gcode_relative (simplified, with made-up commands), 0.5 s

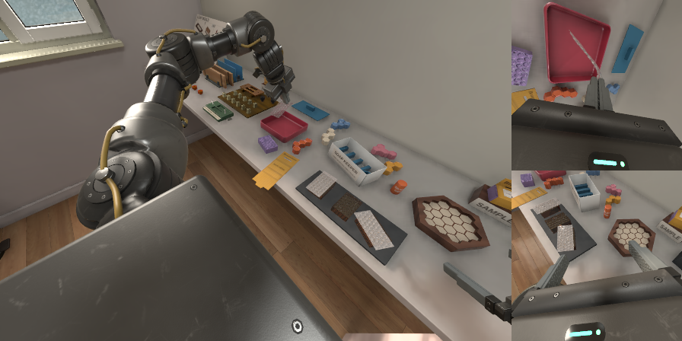R 496 -141 148, 54 63 -56, 83 -50 23, 110. L 644 524 159, 54 0 -84, 84 1 54, 1. Base. Camera 100 60 524, 42 51 -75, 77 -64 0

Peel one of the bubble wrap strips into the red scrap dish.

T2 G91 G1 X-8.1 Y-16.5 Z-79.4 A0.2 B-0.1 C0.6 S0.1
